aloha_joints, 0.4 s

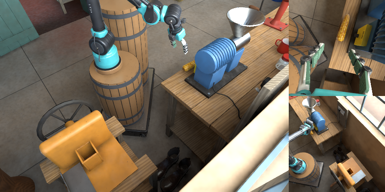R joints -78 1 123 17 81 118, 240 448 927, -25 22 -94, 66 75 0, 75. Camera 1171 380 1621, -62 -12 -78, -12 99 -6
[-1.356, 0.024, 2.151, 0.301, 1.408, 2.057, 0.65]

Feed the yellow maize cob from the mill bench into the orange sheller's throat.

[-1.418, 0.169, 2.324, 0.322, 1.328, 2.209, 0.65]
